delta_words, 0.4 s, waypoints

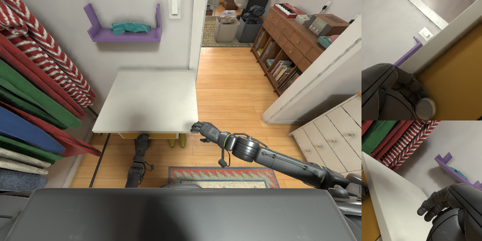R 75 493 239, -38 86 32, -66 -50 56, 50, tips 12 8 105, 18 70 106, 3 71 105, -10 71 102, -23 73 92. L -199 673 303, 10 48 87, -5 88 -48, 31, tips 12 -16 104, 19 -60 105, 3 -59 104, -11 -59 102, -24 -62 92. Base. Head 0 57. Camera 1414, 0 84 54, 100 0 0

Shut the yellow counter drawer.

R right 0 open 1t500500500i500500500m500500500r500500500l500500500 L up 1 tipaway 0 open 26t500509500i498482499m500483501r500485500l501489500 B500500500
